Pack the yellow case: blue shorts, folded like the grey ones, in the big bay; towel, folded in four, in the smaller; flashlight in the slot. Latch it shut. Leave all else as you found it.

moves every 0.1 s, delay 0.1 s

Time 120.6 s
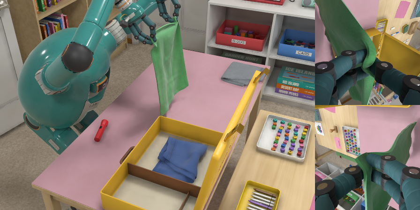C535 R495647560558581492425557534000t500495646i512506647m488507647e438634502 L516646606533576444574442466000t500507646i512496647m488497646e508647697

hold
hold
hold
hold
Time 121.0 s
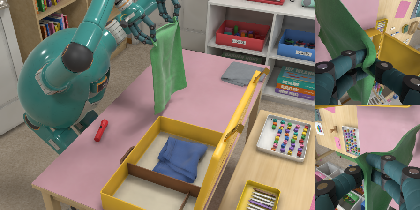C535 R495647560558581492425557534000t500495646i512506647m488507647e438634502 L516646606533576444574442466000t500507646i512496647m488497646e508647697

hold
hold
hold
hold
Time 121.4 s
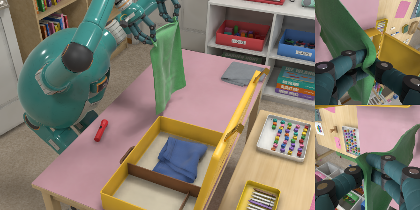C535 R495647560558581492425557534000t500495646i512506647m488507647e438634502 L516646606533576444574442466000t500507646i512496647m488497646e508647697

hold
hold
hold
hold
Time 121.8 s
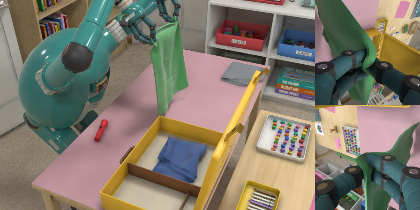C535 R495647560558581492425557534000t500495646i512506647m488507647e438634502 L516646606533576444574442466000t500507646i512496647m488497646e508647697

hold
hold
hold
hold
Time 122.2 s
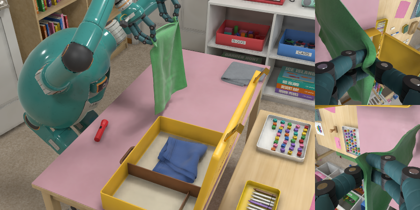C535 R495647560558581492425557534000t500495646i512506647m488507647e438634502 L516646606533576444574442466000t500507646i512496647m488497646e508647697

hold
hold
hold
hold
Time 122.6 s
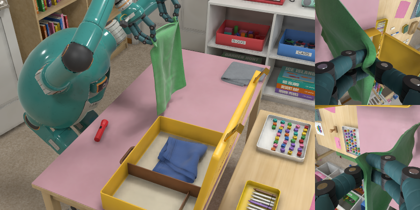C535 R495647560558581492425557534000t500495646i512506647m488507647e438634502 L516646606533576444574442466000t500507646i512496647m488497646e508647697

hold
hold
hold
hold
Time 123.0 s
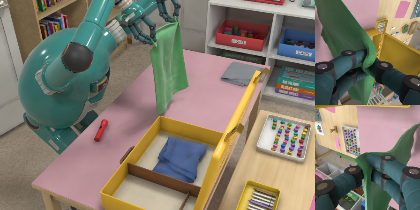C535 R495647560558581492425557534000t500495646i512506647m488507647e438634502 L516646606533576444574442466000t500507646i512496647m488497646e508647697

hold
hold
hold
hold
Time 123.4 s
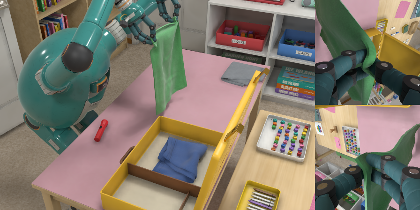C535 R495647560558581492425557534000t500495646i512506647m488507647e438634502 L516646606533576444574442466000t500507646i512496647m488497646e508647697

hold
hold
hold
hold
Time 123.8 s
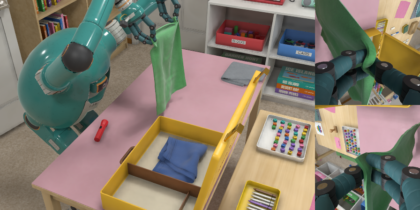C535 R495647560558581492425557534000t500495646i512506647m488507647e438634502 L516646606533576444574442466000t500507646i512496647m488497646e508647697

hold
hold
hold
hold
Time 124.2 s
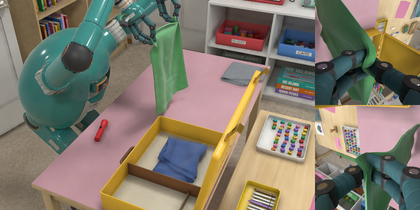C535 R495647560558581492425557534000t500495646i512506647m488507647e438634502 L516646606533576444574442466000t500507646i512496647m488497646e508647697

B496501500
B486504501
L499500502 B472508501
B459512501
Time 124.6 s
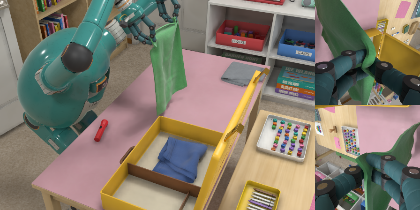C535 R494647561558581492425557534000t500495646i512506647m488507647e436634504 L515647607533576444575443466000t500507646i512496647m488497646e506647699

B449515501
B443517501
B441517501
B443517501
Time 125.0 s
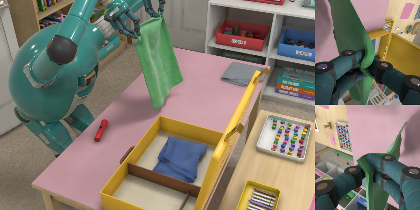C535 R478647576558581492425557534000t500495646i512506647m488507647e421634518 L499646622533576444574442466000t500507646i512496647m488497646e490647713

B450515501
B459512501
B471508501
B485504501
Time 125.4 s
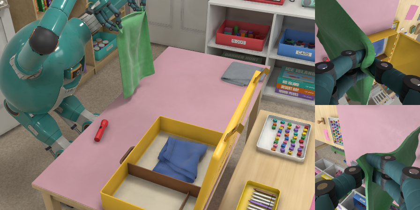C535 R460646592559581492425557533000t500495646i512506647m488507647e404634533 L481646638534575444574442467000t500507646i512496647m488497646e473647729

hold
hold
hold
hold
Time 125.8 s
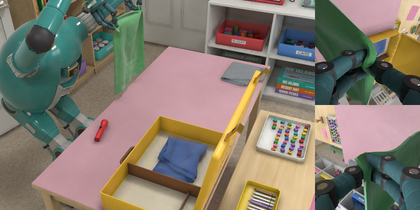C535 R458647594558581493425557533000t500495646i512506647m488507647e401634536 L479647640533576444575442467000t500507646i512496647m488497646e470647731

hold
hold
hold
R500500500 L500500500500500500500
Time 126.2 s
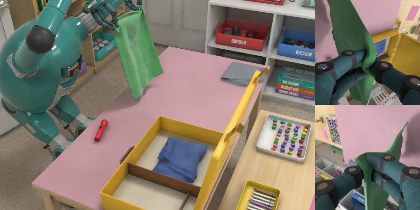C535 R458647594558581493425557533000t500495646i512506647m488507647e401634536 L479646640534576444575442467000t500507646i512496647m488497646e470647731

hold
hold
hold
hold
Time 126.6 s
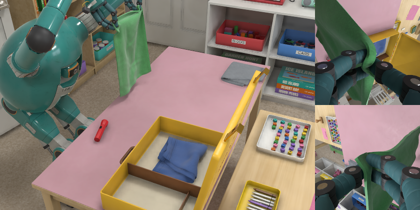C535 R457647594558581493425557533000t500495646i512506647m488507647e401634536 L478646640534575444575442467000t500507646i512496647m488497646e470647731

hold
hold
hold
hold
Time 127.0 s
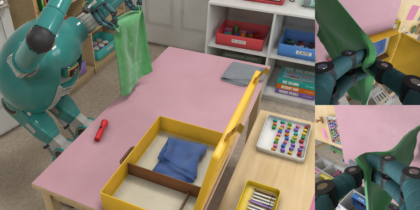C535 R457647594558581493425557533000t500495646i512506647m488507647e401634536 L478646640534575444575442467000t500507646i512496647m488497646e470647731

hold
hold
hold
hold
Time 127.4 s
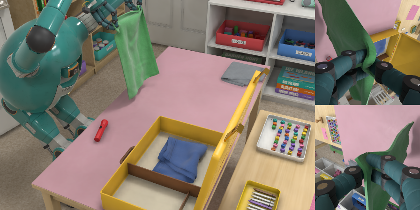C535 R457647594558581493425557533000t500495646i512506647m488507647e401634536 L478646640534575444575442467000t500507646i512496647m488497646e470647731

hold
hold
hold
hold
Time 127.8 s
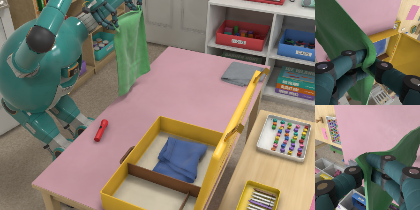C535 R457647594558581493425557533000t500495646i512506647m488507647e401634536 L478646640534575444575442467000t500507646i512496647m488497646e470647731

hold
hold
hold
hold
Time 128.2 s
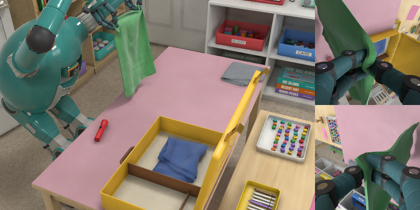C535 R457647594558581493425557533000t500495646i512506647m488507647e401634536 L478646640534575444575442467000t500507646i512496647m488497646e470647731

hold
hold
hold
hold
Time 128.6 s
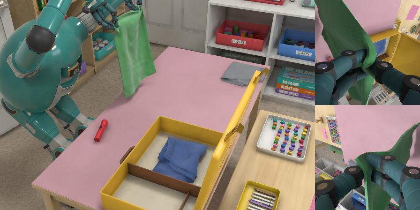C535 R457647594558581493425557533000t500495646i512506647m488507647e401634536 L478646640534575444575442467000t500507646i512496647m488497646e470647731

hold
hold
hold
hold
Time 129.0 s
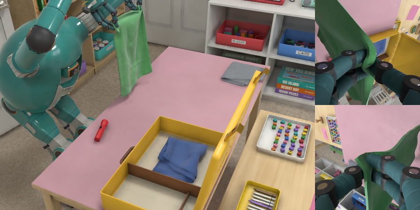C535 R457647594558581493425557533000t500495646i512506647m488507647e401634536 L478646640534575444575442467000t500507646i512496647m488497646e470647731

hold
hold
hold
hold
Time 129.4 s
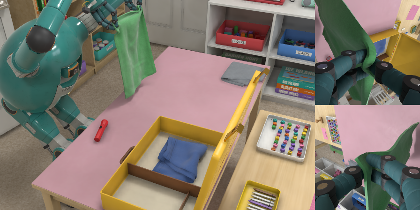C535 R457647594558581493425557533000t500495646i512506647m488507647e401634536 L478646640534575444575442467000t500507646i512496647m488497646e470647731

hold
hold
hold
hold
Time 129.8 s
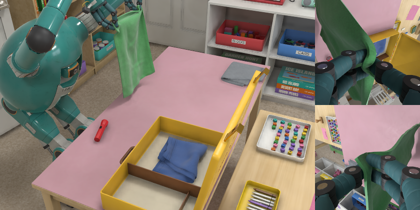C535 R457647594558581493425557533000t500495646i512506647m488507647e401634536 L478646640534575444575442467000t500507646i512496647m488497646e470647731

R501506499 L501507500
R501512499 L501513499
R502516499 L502516499
R502516499 L502516499
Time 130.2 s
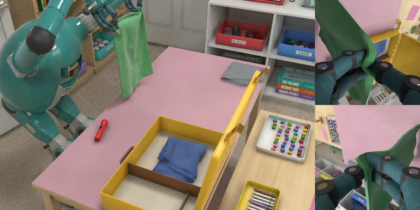C535 R458649594558581493425557533000t500495646i512506647m488507647e401635535 L479649640534575444575442467000t500507646i512496647m488497646e470648732

R503516499 L503516498501501500500
R504516498500501500500 L504517498
R505516498 L505516497
R506515498 L506516497
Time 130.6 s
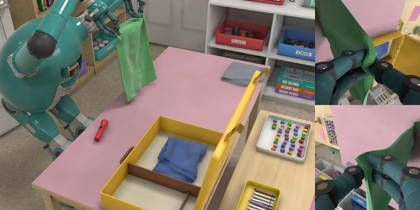C535 R459656594558581492425557534000t500495646i512506647m488507647e402638533 L480656639533576444574442466000t500507646i512496647m488497646e470651734

R508514497 L508515496
R510513495 L510514495500500500500
R513513494500500499500 L512513494
R515512493 L515512493
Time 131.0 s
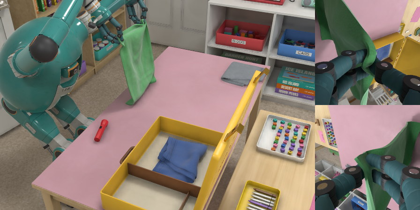C535 R462662592558581492425557534000t500495646i512506647m488507647e404642531 L483662637533576444574442466000t500507646i512496647m488497646e470653735

R517511492e501507496 L518511492500500499500
R519511490 L519511492
R519511490500500499500 L519512492e503503498
R519512490 L520512492499500499500
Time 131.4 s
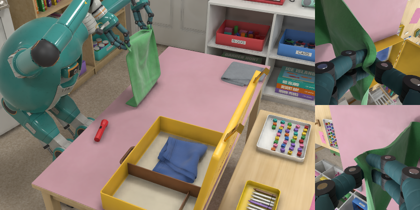C535 R470667589559580492426558534000t500495646i512506647m488507647e405645530 L490667634533576444574442466000t500507646i512496647m488497646e472655734

R518512491499500499500 L519512492
R517512492 L518513492
R518512492 L518513492500500499500
R518513491500500499500 L519513492500500498500
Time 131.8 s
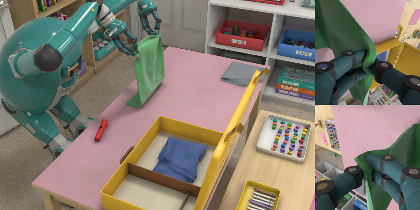C535 R478672585560580491427559534000t500495646i512506647m488507647e407649529 L498672630533575443574441466000t500507646i512496647m488497646e474657732

R518513491 L519513492
R518513490499500498500 L518513492
R519513490 L519513492499499499500
R519513491 L519514492499499498500
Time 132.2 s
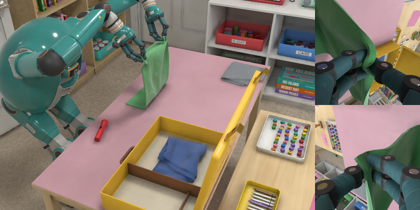C535 R486678582561579491427560534000t500495646i512506647m488507647e409654528 L506677626534574443573440466000t500507646i512496647m488497646e477660729

R519513491500500499500e504508499 L519514492
R518513491e502505499 L519514492500500499500
R518514491500500499500e503507499 L519514492500500499500
R518514491499500499500 L519515492500500499500
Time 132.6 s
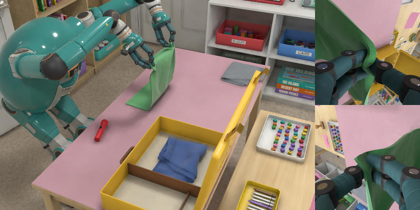C535 R494683578562578491428561533000t500495646i512506647m488507647e411657528 L514683623536573442572439467000t500507646i512496647m488497646e479662726

R518514491 L519514492
R518514491500500499500 L518514492499500499500
R518514490500500498500 L518514492
R519513491 L519514492e504504493
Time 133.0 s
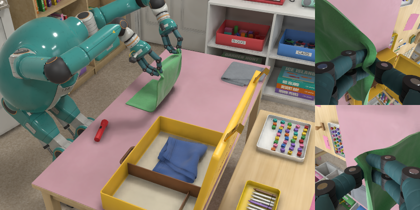C535 R502690574562578490428562533000t500495646i512506647m488507647e413661528 L522689619536573442571438467000t500507646i512496647m488497646e482665723

R518514491 L519514492500500498500
R517514491499500499500 L518513493
R517514491 L517514493
R517513491 L518514493500499499500
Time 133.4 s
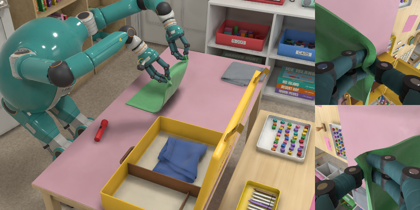C535 R510696571564577490429563532000t500495646i512506647m488507647e416665529 L530695615537572441570437467000t500507646i512496647m488497646e484667719

R517513491500500499500 L518514492
R516513492 L517514493
R516513492500500499500 L516514494499500499500
R516513492499500499500 L516513494
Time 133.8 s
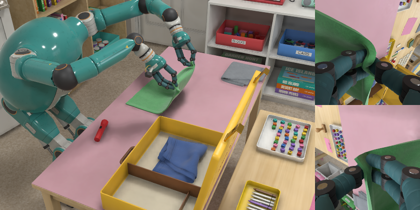C535 R517702567564576490430563532000t500495646i512506647m488507647e419669530 L537702612538572442570437467000t500507646i512496647m488497646e487671714

R515513492499500499500 L516514494
R514513492 L515513494500499498500
R514513492500501498500 L514513494
R514512493 L514513495
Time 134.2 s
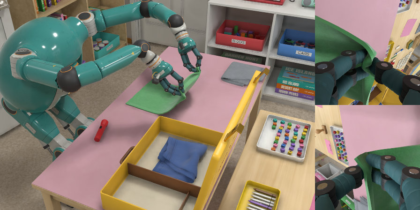C535 R524708564565575489430564532000t500495646i512506647m488507647e422674533 L545708609539570441569435468000t500507646i512496647m488497646e489675709

R513512493500500499500 L514513495
R512511494 L513512495500500499500
R512511494499500499500e506503506 L513511495
R512510494 L512511496499500499500
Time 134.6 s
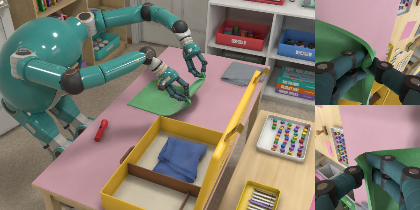C535 R529713562566575489431565532000t500495646i512506647m488507647e424676534 L550713606539570441569435468000t500507646i512496647m488497646e490678706

R511510494 L511510496
R510511494500500499500 L511511496
R509509494 L511510496500499499500
R508508495 L509508497
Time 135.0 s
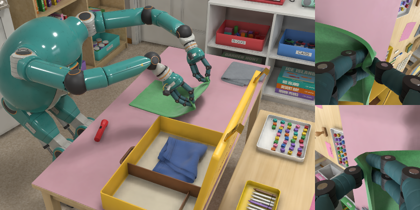C535 R534717560567574489432566531000t500495646i512506647m488507647e426678537 L554717604539569440568434468000t500507646i512496647m488497646e491681702

R505504497 L506504499
L503501500
R500499499 L501499501500500499500
hold
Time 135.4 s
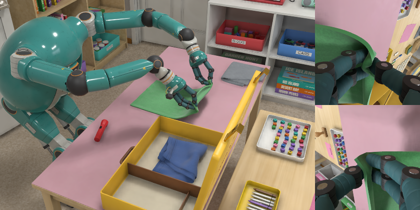C535 R536720559567574489432566531000t500495646i512506647m488507647e427680538 L557720603540569440568433469000t500507646i512496647m488497646e491682700

hold
hold
R496496501 L497496503
R492493504 L494493505
